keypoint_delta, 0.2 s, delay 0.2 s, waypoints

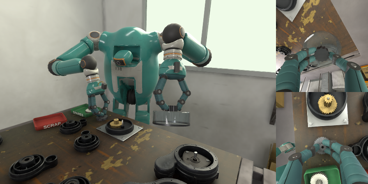R -166 295 693, 25 95 -20, -62 0 -79, 7, tips 0 -14 145, 12 9 146, -12 11 146. L 109 179 482, -3 94 -35, 98 9 15, 29, tips 0 24 145, 12 -23 146, -12 -22 146. Base. Camera 325, 0 27 96, 100 -1 0

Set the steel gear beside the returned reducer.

R500500500495501495504501505t500502499i500499499m500498499 L501499499484500500512503505t500473489i500520492m500520492 B499500500
